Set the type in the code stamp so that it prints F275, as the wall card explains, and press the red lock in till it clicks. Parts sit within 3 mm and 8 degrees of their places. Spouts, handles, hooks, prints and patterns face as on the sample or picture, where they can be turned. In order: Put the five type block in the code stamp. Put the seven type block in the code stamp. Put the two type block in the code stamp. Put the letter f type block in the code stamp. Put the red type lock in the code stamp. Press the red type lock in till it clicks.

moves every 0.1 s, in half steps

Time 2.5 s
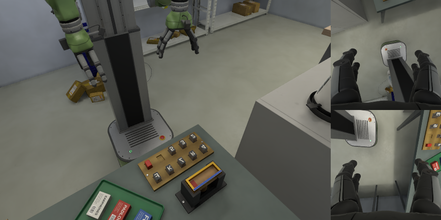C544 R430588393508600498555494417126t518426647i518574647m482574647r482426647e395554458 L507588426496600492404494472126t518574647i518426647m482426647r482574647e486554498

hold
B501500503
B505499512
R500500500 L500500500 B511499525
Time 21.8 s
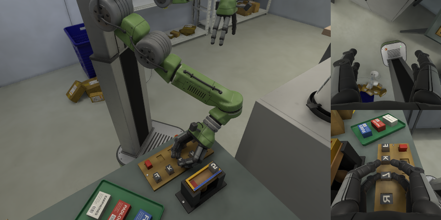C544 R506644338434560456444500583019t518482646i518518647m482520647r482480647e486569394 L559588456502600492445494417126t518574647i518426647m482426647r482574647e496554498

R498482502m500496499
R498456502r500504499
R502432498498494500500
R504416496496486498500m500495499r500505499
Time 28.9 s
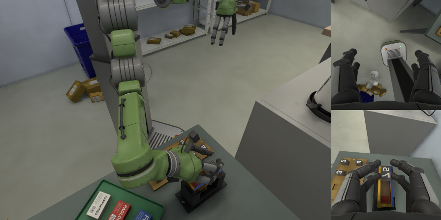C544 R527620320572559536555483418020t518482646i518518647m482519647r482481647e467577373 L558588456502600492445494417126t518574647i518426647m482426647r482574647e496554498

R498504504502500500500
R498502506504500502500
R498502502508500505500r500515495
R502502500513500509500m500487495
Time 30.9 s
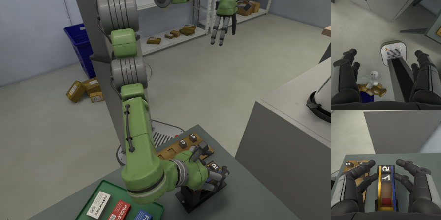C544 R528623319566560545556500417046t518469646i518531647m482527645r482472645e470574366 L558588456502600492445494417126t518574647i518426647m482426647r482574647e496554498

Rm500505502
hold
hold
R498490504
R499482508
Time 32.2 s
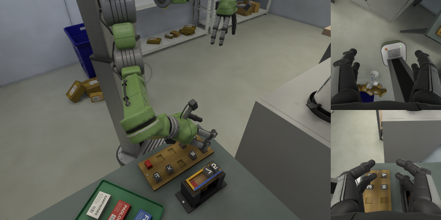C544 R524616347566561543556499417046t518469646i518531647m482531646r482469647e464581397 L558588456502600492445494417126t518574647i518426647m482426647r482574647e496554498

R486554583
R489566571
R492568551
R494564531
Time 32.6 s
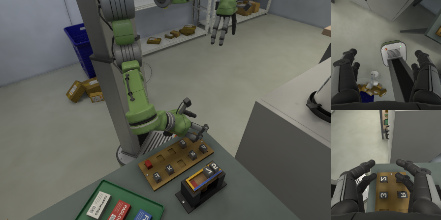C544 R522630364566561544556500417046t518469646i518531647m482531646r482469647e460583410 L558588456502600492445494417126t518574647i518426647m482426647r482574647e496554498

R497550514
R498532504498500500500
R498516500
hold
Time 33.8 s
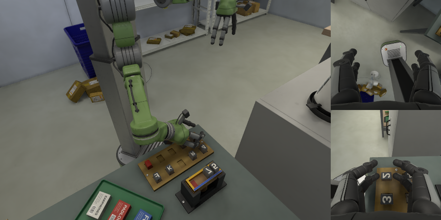C544 R521644366566562544556500417034t518474646i518524646m482524646r482476646e460584410 L558588456502600492445494417126t518574647i518426647m482426647r482574647e496554498

Rt500504499i500494499m500494499r500506499
Rt500499501i500504501m500503502r500496501
R498500500t500501501i500499501m500500501r500501501
Rt500503501i500497501m500497501r500503501
Rt500505500
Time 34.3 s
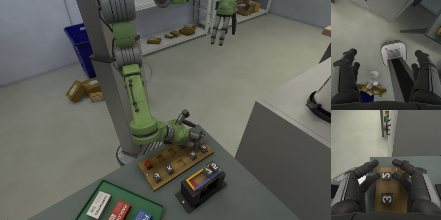C544 R521644366565562544556500417029t518477647i518522647m482522647r482479647e460584410 L558588456502600492445494417126t518574647i518426647m482426647r482574647e496554498

Rt500502499i500498499m500498499r500502499
Rt500505499i500494498m500493498r500507498
Rt500507497i500490496m500488496r500512496
Rt500508497i500488496m500487496r500513495
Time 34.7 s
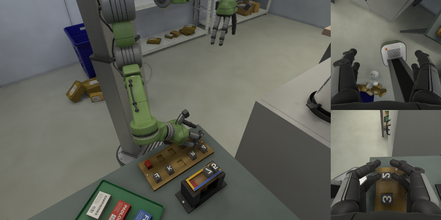C544 R521644366565562544556500417016t518483646i518515645m482520646r482481646e460584410 L558588456502600492445494417126t518574647i518426647m482426647r482574647e496554498

Rt500505498i500492497
Rr500512496
R500492500t500494503i500510504m500499501r500500501
R500482500
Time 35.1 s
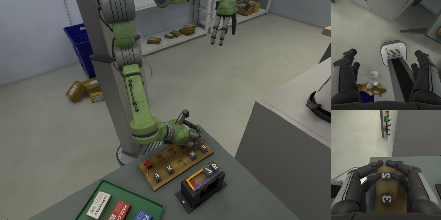C544 R521644366565562544556500417004t518488644i518508642m482519646r482482646e460584410 L558588456502600492445494417126t518574647i518426647m482426647r482574647e496554498

R500466498m500498501
R499448490m500497500
R496432478498500498500m500496499
R495424462494500494500r500503499
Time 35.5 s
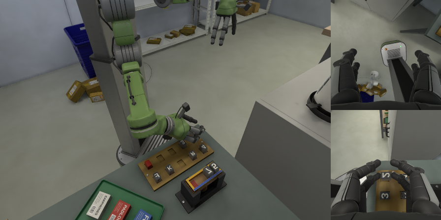C544 R521632364566562543556499417020t518482646i518518646m482520648r482480647e460583410 L558588456502600492445494417126t518574647i518426647m482426647r482574647e496554498

R496428448494498494500
R497436436494498494500m500496499r500504499
R497448426494500494500e513498437
R496458418494500494500m500496498e513498429
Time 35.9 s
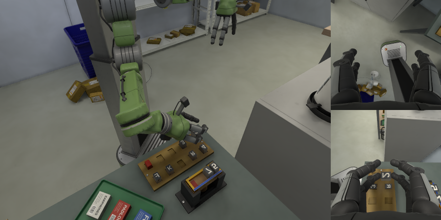C544 R521620352568562540556492417020t518482646i518518646m482519647r482480647e463582401 L558588456502600492445494417126t518574647i518426647m482426647r482574647e496554498

R498468414494500494500r500505499e512492423
R500474412494500494500m500496498e510486423
R500486412492500497500
R500496414492500497500m500495499r500506498
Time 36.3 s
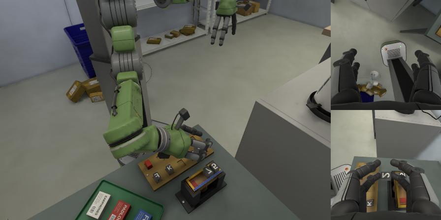C544 R520614330570561537556486418020t518482646i518518646m482519647r482480647e465579383 L558588456502600492445494417126t518574647i518426647m482426647r482574647e496554498

R503506428494500496500
R506516443
R508522467r500506498
R507520489m500494498
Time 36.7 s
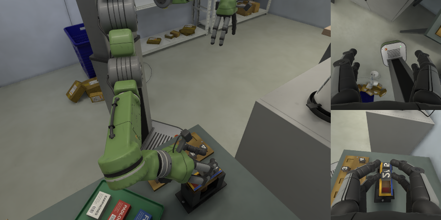C544 R522617317571560537556483419020t518482646i518518646m482520647r482481647e466576371 L558588456502600492445494417126t518574647i518426647m482426647r482574647e496554498

R504512502
Rm500493498r500506498
hold
Rm500493498
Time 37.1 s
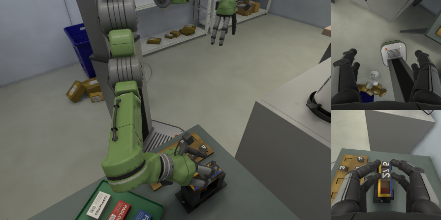C544 R522618317571560536556483419020t518482646i518518646m482520647r482481647e467576371 L558588456502600492445494417126t518574647i518426647m482426647r482574647e496554498

Rr500507498
Rm500492498
R496504500
R492508501
R494508500
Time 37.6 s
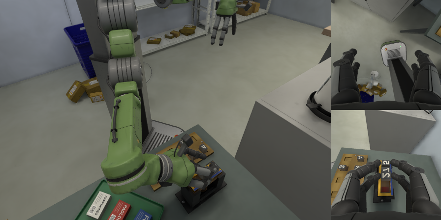C544 R522619317571561536556483419020t518482646i518518646m482519647r482481647e466576371 L559588456502600492445494417126t518574647i518426647m482426647r482574647e496554498

R496506502
R498502504m500492497r500508497
R498500506502500502500
R500500502509500507500m500491497
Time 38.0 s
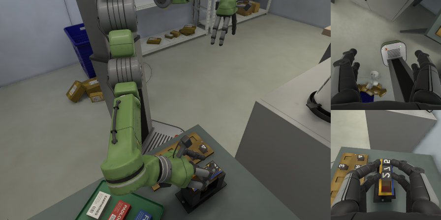C544 R521621317571561536556483419020t518482646i518518646m482519647r482481647e466576370 L558588456502600492445494417126t518574647i518426647m482426647r482574647e496554498

R502502498513500509500
R506506498517500511500
R508508497517500513500
R508506499511500509500m500490497
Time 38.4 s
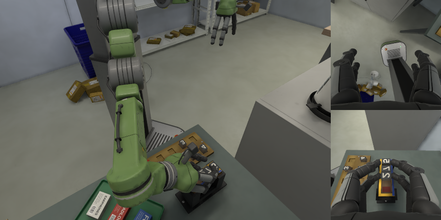C544 R522622316567561543556496417020t518482646i518518646m482519647r482481646e469573364 L558588456502600492445494417126t518574647i518426647m482426647r482574647e496554498

R506502504
R505500508
R505498508r500509497
Rm500490497
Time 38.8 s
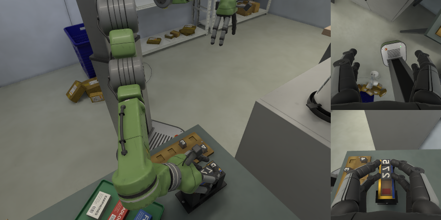C544 R524623317565562544556500417020t518482646i518518646m482519647r482481647e469573364 L558588456502600492445494417126t518574647i518426647m482426647r482574647e496554498

R502500504
R502500504
hold
Rr500510497
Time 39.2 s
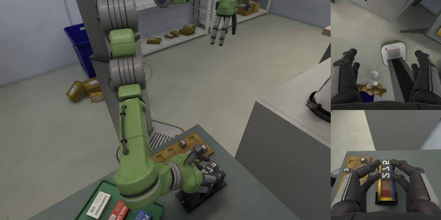C544 R525623317565562544556500417020t518482646i518518646m482519647r482481647e469573364 L558588456502600492445494417126t518574647i518426647m482426647r482574647e496554498

Rm500490497
Rt500497500i500504500m500493498r500507498
Rt500491500i500509500m500500498r500500498
Rt500488500i500513500m500506499r500494499
Rt500490500m500508499r500492499
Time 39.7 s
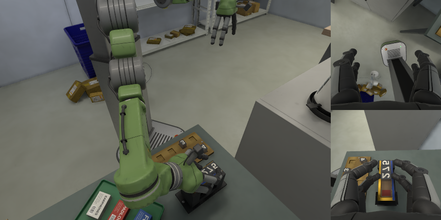C544 R525623317565562544556500417039t518472647i518527647m482521646r482478645e469573364 L558588456502600492445494417126t518574647i518426647m482426647r482574647e496554498

Rm500509500r500491500
Rm500508501r500493501
Rr500495501
hold
hold
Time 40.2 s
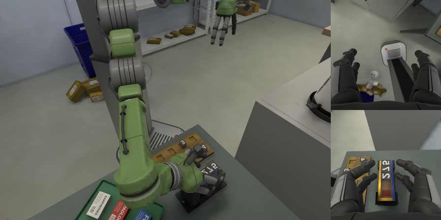C544 R525623317565562544556500417047t518469647i518531647m482530646r482470646e469573364 L558588456502600492445494417126t518574647i518426647m482426647r482574647e496554498

R498490502
R494480502
R478466508
R461456511
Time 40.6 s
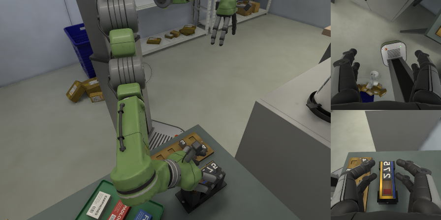C544 R523619317565562544556500417047t518469647i518531647m482531646r482469646e469573366 L559588456502600492445494417126t518574647i518426647m482426647r482574647e496554498

R431464517500500498500
R407482523
R398508526502500498500
R401532523
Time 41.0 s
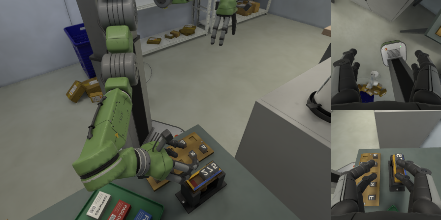C544 R508615321566562543556499417047t518469647i518531647m482531646r482469646e462572371 L558588456502600492445494417126t518574647i518426647m482426647r482574647e496554498

R413556520e474490502
R427572517502498500500e477494494
R451576512e483502489
R473570508
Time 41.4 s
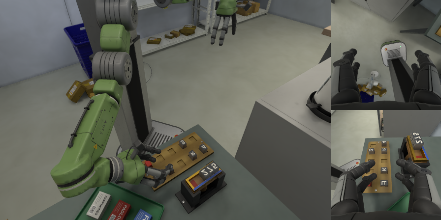C544 R489630325567560545556500417047t518469647i518531647m482531646r482469646e457572370 L558588456502600492445494417126t518574647i518426647m482426647r482574647e496554498

R486552505
R494532504
R498516504
hold
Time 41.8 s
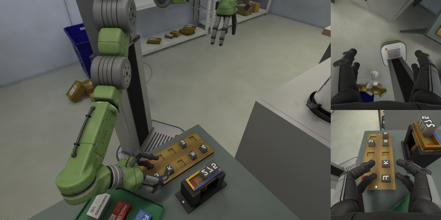C544 R488638325566560545556500417047t518469647i518531647m482531646r482469646e456574369 L558588456502600492445494417126t518574647i518426647m482426647r482574647e496554498

hold
hold
R500512500t500503500i500497500m500497500r500503500
R500526500t500505500i500495500m500495500r500505500
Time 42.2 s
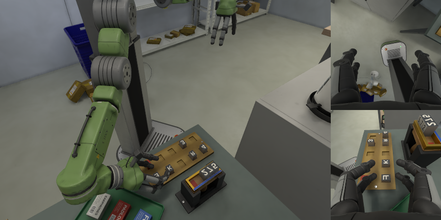C544 R488639325566560545556500417046t518469647i518531647m482530646r482469646e456574368 L558588456502600492445494417126t518574647i518426647m482426647r482574647e496554498

R500526502
R498516502t500501500i500499500m500499500r500501500
R498506502t500504499i500494499m500494499r500506499
Rt500502500i500498500m500499500r500502500
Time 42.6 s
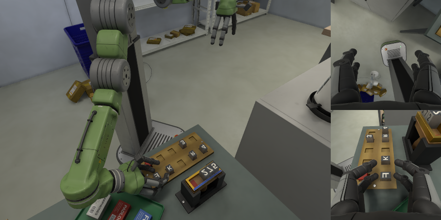C544 R488644325566560545556500417038t518473647i518527646m482526646r482473646e456574367 L558588456502600492445494417126t518574647i518426647m482426647r482574647e496554498

Rt500503499i500496499m500496499r500504499
R500498502t500500501i500500501m500501501r500499501
Rt500502501i500498501m500498501r500502501
Rt500503501i500496501m500496501r500504501
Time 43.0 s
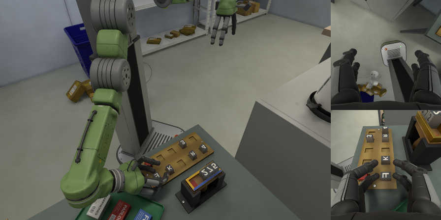C544 R488644325566560545556500417033t518476647i518524647m482524647r482476647e456574367 L558588456502600492445494417126t518574647i518426647m482426647r482574647e496554498

Rt500505500i500495500m500495500r500505500
Rt500503499i500496499m500497499r500503499
Rt500506498i500491497m500492497r500508497
Rt500509497i500488496m500487496r500513496
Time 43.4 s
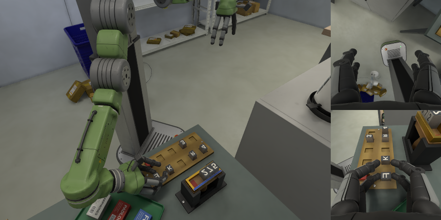C544 R488644325566560545556500417022t518481646i518519646m482520646r482480646e456574367 L558588456502600492445494417126t518574647i518426647m482426647r482574647e496554498

Ri500488496m500486496r500514496
Rm500487496r500513496
R500496502t500495502i500508503m500499500r500501500
R500482502
